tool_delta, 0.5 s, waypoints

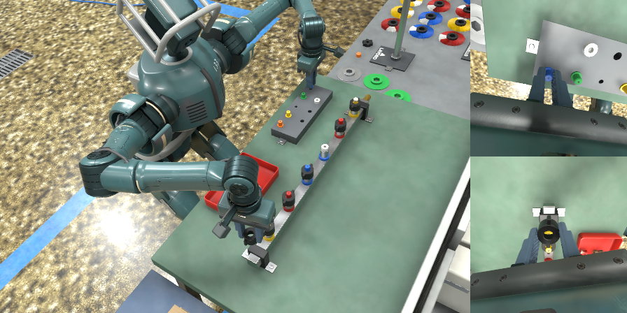R -57 832 511, 0 100 0, -93 0 36, 31. L 152 929 1140, 0 100 0, -55 0 -83, 12. Base. Camera 986, -8 74 67, 99 11 0

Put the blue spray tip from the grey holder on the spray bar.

R500500500500500500469 L540560439500500500497 B500500500
